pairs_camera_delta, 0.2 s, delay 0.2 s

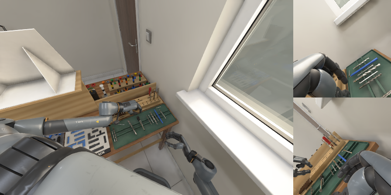R 126 251 592, -95 -8 30, 29 -60 75, 30, tips 17 23 123, 26 70 125, 6 70 124, -15 70 121. L -60 99 678, 34 48 81, -80 60 -2, 3, tips 17 -32 123, 25 -61 124, 6 -44 75, -13 -40 67. Base. Head 20 48. Camera 666, 0 -67 -74

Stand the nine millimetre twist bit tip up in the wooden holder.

R: position x=+0 y=+0 z=+0 grip=+1 thumb thumb_x=+0 thumb_y=+0 thumb_z=+0 index index_x=+0 index_y=+0 index_z=+0 middle middle_x=+0 middle_y=+0 middle_z=+0 ring ring_x=+0 ring_y=+0 ring_z=+0 | L: position x=-38 y=+52 z=-17 rotation rx=-26.2 ry=+0.6 rz=-10.6 grip=+1 thumb thumb_x=+0 thumb_y=+0 thumb_z=+0 index index_x=+0 index_y=+0 index_z=+0 middle middle_x=+0 middle_y=-1 middle_z=-1 ring ring_x=+0 ring_y=+1 ring_z=-1 | base forward=+0 left=+0 turn_left=+0.0
